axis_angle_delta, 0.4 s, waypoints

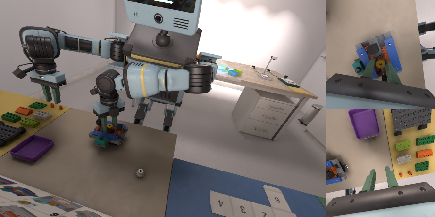R 454 -370 142, 1 0 -100, 0 -100 0, 28. L 454 -121 78, 0 -1 -100, -83 55 0, 31. Base. Camera 923 126 514, -85 -7 -52, -18 97 17

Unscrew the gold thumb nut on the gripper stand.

right position: 0.0 0.0 0.0; rotation: -0.12 0.99 0.09 0.4
left position: 0.0 0.0 -0.1; rotation: 0.00 0.00 -1.00 49.8
base: 0.0 0.0 0.0
